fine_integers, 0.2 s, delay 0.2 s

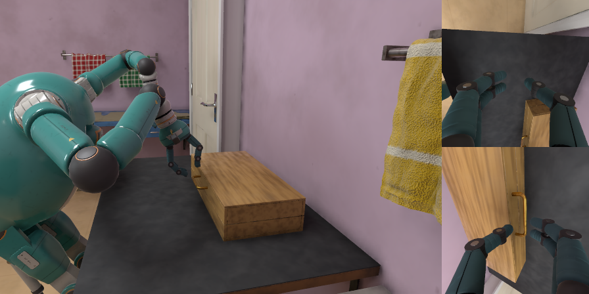R 474 -265 125, 48 1 -88, -88 -1 -48, 28, tips 0 -12 145, 12 32 146, -12 33 147. L 400 171 179, 20 0 -98, 98 0 20, 29, tips 0 24 145, 12 -23 146, -12 -23 146. Base. Camera 343 -1138 413, 23 94 -25, 97 -24 2
47412,-26516,12537,-19482,19249,-4851,2772,0,-1237,14536,1152,3236,14644,-1151,3255,14660,40021,17120,17896,21219,21126,2169,2941,0,2384,14536,1152,-2257,14648,-1152,-2277,14648,0,0,0

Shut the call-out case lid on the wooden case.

47421,-26513,12809,-19549,19316,-4738,2804,0,-1162,14535,1152,3189,14632,-1151,3228,14648,40023,17120,17928,21212,21124,2170,2933,0,2424,14499,1152,-2248,14656,-1151,-2310,14632,7,-16,0
